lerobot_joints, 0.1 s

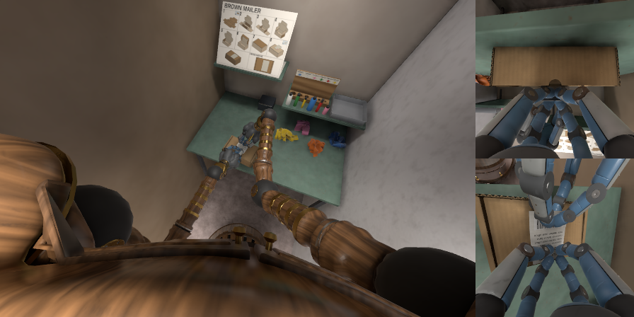R joints -46 36 50 70 0 -93 -26, 720 85 98, 2 44 -90, 88 42 22, 12, tips 0 -16 179, 16 0 179, 0 16 179, -16 0 179. L joints -26 -17 11 107 10 -29 -53, 642 107 95, 84 -28 -47, -9 78 -62, 4, tips 0 12 179, 12 0 179, 0 -12 179, -11 0 179. Torso joints 530. Base. Head 10 60. Camera 101 14 958, 49 9 -87, 18 -98 0
{"right_j1.pos": -46.3, "right_j2.pos": 35.6, "right_j3.pos": 50.0, "right_j4.pos": 70.1, "right_j5.pos": -0.4, "right_j6.pos": -92.8, "right_j7.pos": -26.3, "right_grip.pos": 6, "right_thumb_x.pos": 0.0, "right_thumb_y.pos": -16.0, "right_thumb_z.pos": 179.2, "right_index_x.pos": 15.7, "right_index_y.pos": 0.3, "right_index_z.pos": 179.0, "right_middle_x.pos": 0.2, "right_middle_y.pos": 15.9, "right_middle_z.pos": 178.7, "right_ring_x.pos": -16.3, "right_ring_y.pos": 0.4, "right_ring_z.pos": 178.9, "left_j1.pos": -25.8, "left_j2.pos": -16.8, "left_j3.pos": 11.5, "left_j4.pos": 106.9, "left_j5.pos": 9.7, "left_j6.pos": -28.6, "left_j7.pos": -52.5, "left_grip.pos": 2, "left_thumb_x.pos": 0.0, "left_thumb_y.pos": 11.8, "left_thumb_z.pos": 178.9, "left_index_x.pos": 11.6, "left_index_y.pos": -0.1, "left_index_z.pos": 179.2, "left_middle_x.pos": 0.1, "left_middle_y.pos": -11.6, "left_middle_z.pos": 179.0, "left_ring_x.pos": -10.7, "left_ring_y.pos": 0.3, "left_ring_z.pos": 178.9, "t1.pos": 530.4, "forward.pos": 0.0, "left.pos": 0.0, "turn_left.pos": 0.0, "pan.pos": 10.3, "tilt.pos": 60.1}

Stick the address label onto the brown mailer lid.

{"right_j1.pos": -46.0, "right_j2.pos": 35.4, "right_j3.pos": 49.9, "right_j4.pos": 69.0, "right_j5.pos": -0.2, "right_j6.pos": -91.5, "right_j7.pos": -26.6, "right_grip.pos": 6, "right_thumb_x.pos": 0.0, "right_thumb_y.pos": -16.4, "right_thumb_z.pos": 179.6, "right_index_x.pos": 16.1, "right_index_y.pos": 0.4, "right_index_z.pos": 179.1, "right_middle_x.pos": 0.2, "right_middle_y.pos": 16.2, "right_middle_z.pos": 179.0, "right_ring_x.pos": -16.0, "right_ring_y.pos": 0.4, "right_ring_z.pos": 178.7, "left_j1.pos": -25.9, "left_j2.pos": -16.7, "left_j3.pos": 11.6, "left_j4.pos": 106.9, "left_j5.pos": 9.8, "left_j6.pos": -28.6, "left_j7.pos": -52.6, "left_grip.pos": 0, "left_thumb_x.pos": 0.0, "left_thumb_y.pos": 6.8, "left_thumb_z.pos": 176.0, "left_index_x.pos": 4.6, "left_index_y.pos": -1.1, "left_index_z.pos": 175.2, "left_middle_x.pos": -0.1, "left_middle_y.pos": -2.6, "left_middle_z.pos": 174.1, "left_ring_x.pos": 1.2, "left_ring_y.pos": 1.3, "left_ring_z.pos": 171.9, "t1.pos": 530.4, "forward.pos": 0.0, "left.pos": -0.1, "turn_left.pos": 0.0, "pan.pos": 10.2, "tilt.pos": 60.1}
